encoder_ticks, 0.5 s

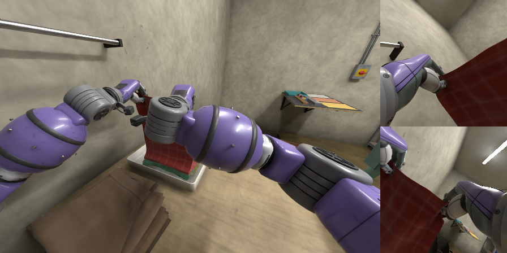R joints 115 5 -72 99 -5 -96 72, 632 83 314, 78 -5 -63, 63 -4 78, 0, tips 14 48 121, 25 50 125, 4 55 126, -12 47 122. L joints 91 52 -34 107 24 -50 43, 686 258 320, 78 -5 -63, -63 4 -78, 0, tips 14 -50 120, 22 -55 125, 3 -54 126, -13 -48 122. Torso joints 334. Base. Head 7 26. Camera 203 11 446, 89 11 -44, 12 -99 0
3357,2105,1233,3173,1990,959,2862,0,14,48,121,25,50,125,4,55,126,-12,47,122,3081,2640,1660,3265,2323,1477,2533,0,14,-50,120,22,-55,125,3,-54,126,-13,-48,122,334,0,0,2048,2126,2342

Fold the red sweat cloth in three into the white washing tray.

3352,2088,1224,3236,1968,888,2861,0,19,67,110,19,35,117,5,43,121,-12,47,122,3034,2704,1699,3347,2332,1468,2566,0,18,-67,111,20,-38,117,5,-43,120,-13,-48,122,334,0,0,2048,2126,2341
